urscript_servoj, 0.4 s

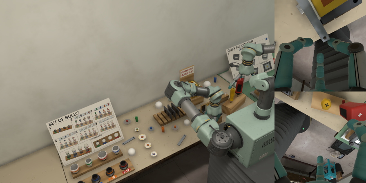R joints 131 56 -115 121 -100 107 -64, 390 -280 274, 0 0 -100, -1 -100 0, 142, tips 0 -112 126, 62 35 146, -61 35 146. L joints 103 5 -112 115 -108 77 -6, 361 -31 92, 0 0 -100, -1 -100 0, 38, tips 0 27 147, 23 -14 147, -23 -14 146. Torso joints 347. Base. Camera -520 794 1344, 72 -28 -63, -44 -89 -12
servoj([2.2817, 0.9737, -2.0007, 2.1046, -1.7447, 1.8610, -1.1181]) # right
rq_move(0) # right
set_thumb([0.000, -0.112, 0.126]) # right
set_index([0.062, 0.035, 0.146]) # right
set_middle([-0.061, 0.035, 0.146]) # right
servoj([1.8011, 0.0940, -1.9626, 2.0055, -1.8867, 1.3473, -0.1059]) # left
rq_move(186) # left
set_thumb([0.000, 0.027, 0.147]) # left
set_index([0.023, -0.014, 0.147]) # left
set_middle([-0.023, -0.014, 0.146]) # left
set_torso([0.347])
set_base([0.000, 0.000, 0.0000])

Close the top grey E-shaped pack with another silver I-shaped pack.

servoj([2.2818, 0.9742, -2.0010, 2.1043, -1.7452, 1.8611, -1.1190]) # right
set_thumb([0.000, -0.112, 0.127]) # right
servoj([1.7987, 0.1171, -1.9780, 1.9214, -1.8520, 1.3452, -0.2209]) # left
rq_move(185) # left
set_thumb([0.000, 0.028, 0.147]) # left
set_base([0.000, 0.000, 0.0004])
